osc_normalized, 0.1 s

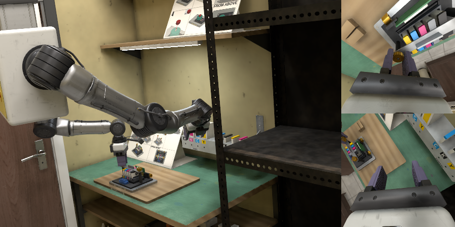R 660 87 246, 15 69 -71, 98 -21 0, 62. L 417 370 106, 0 -1 -100, -54 -84 1, 25. Base. Camera -185 -1355 678, 45 87 -20, 87 -47 -10

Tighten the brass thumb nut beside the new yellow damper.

[0.000, 0.000, 0.000, 0.000, 0.000, 0.000, -0.32, -0.001, -0.003, 0.003, 0.006, 0.000, -0.007, 0.67, 0.000, 0.000, 0.000]
